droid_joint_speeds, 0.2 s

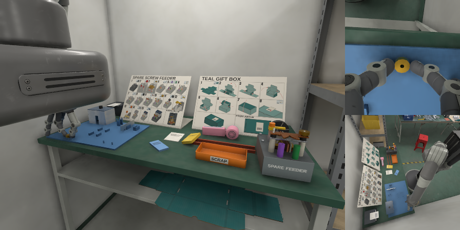R joints -42 57 14 96 -32 34 -32, 402 443 832, 0 0 -100, -6 100 0, 24, tips 0 -25 176, 30 98 176, 0 22 178, -30 94 176. Torso joints 871. Base. Camera -99 -325 1130, 87 40 -27, 42 -91 -1

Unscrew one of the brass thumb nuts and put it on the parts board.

[0.00, 0.00, 0.00, 0.00, 0.00, 0.00, 0.00, 0.81, 0.000, -0.009, 0.000, 0.000, 0.014, -0.009, 0.000, 0.005, 0.001, 0.000, 0.020, -0.010, 0.000, 0.000, 0.000, 0.00]
